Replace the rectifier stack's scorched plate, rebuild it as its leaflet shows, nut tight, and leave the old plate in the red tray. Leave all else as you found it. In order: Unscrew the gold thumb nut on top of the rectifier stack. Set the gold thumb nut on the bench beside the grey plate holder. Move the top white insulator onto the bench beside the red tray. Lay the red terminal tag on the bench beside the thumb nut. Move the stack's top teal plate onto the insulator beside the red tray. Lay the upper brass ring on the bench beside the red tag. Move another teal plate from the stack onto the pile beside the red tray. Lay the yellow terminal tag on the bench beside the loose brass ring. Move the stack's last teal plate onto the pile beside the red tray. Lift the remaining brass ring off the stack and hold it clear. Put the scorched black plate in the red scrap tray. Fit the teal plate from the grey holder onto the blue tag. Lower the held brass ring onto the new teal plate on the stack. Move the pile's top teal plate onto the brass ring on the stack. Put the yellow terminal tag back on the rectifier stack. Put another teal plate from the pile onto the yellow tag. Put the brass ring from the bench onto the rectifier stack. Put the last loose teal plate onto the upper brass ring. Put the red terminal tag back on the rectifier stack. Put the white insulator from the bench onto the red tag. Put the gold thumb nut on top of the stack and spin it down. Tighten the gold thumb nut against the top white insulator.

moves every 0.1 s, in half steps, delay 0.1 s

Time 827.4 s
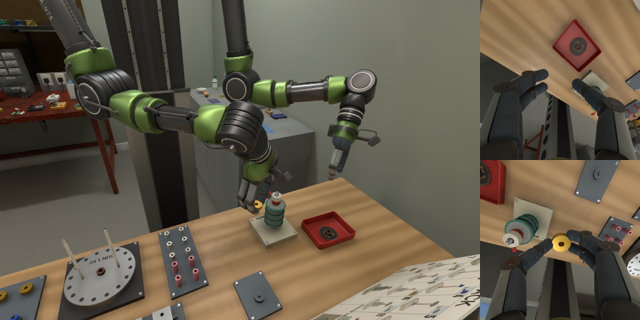C531 R514597365500600500436500423020t500481645i512518647m488519646e422539388 L572593394499600499448499414037t500528646i512474647m488474647e501546444

R561482568500444500500
R558502565500448500500
R549510556500456500500
R539510546502466500500
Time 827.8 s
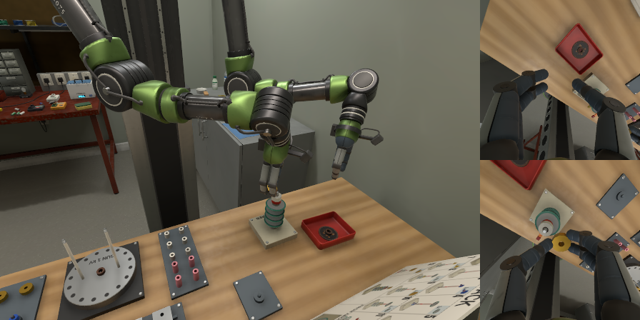C531 R524594376500600500462500408020t500481645i512518647m488519646e434534387 L573592395500600499450500414037t500528646i512474647m488474647e502546444

R524506530502478500500
hold
R501498506
hold
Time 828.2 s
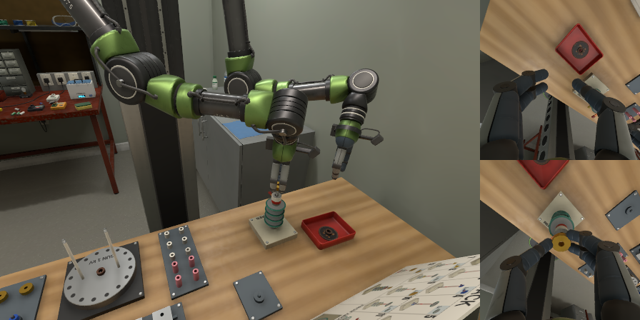C531 R529595380500600500474500404020t500481645i512518647m488519646e441530388 L573593395500600499449500414037t500528646i512474647m488474647e502546444

hold
hold
hold
R496506501
R496514499498500498500
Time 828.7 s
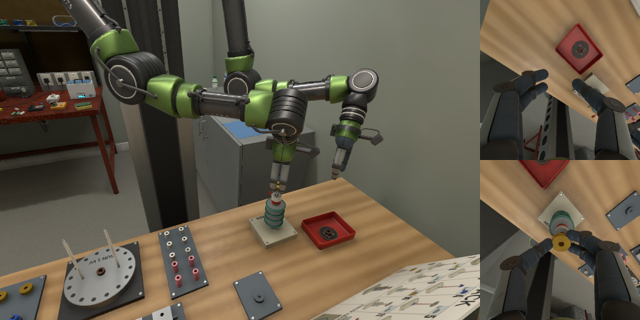C531 R529595380500600501474500403020t500481645i512518647m488519646e441530388 L573593395500600499449500414037t500528646i512474647m488474647e502546444

R494518499
R496518499
R496516501
R498514500500506500500
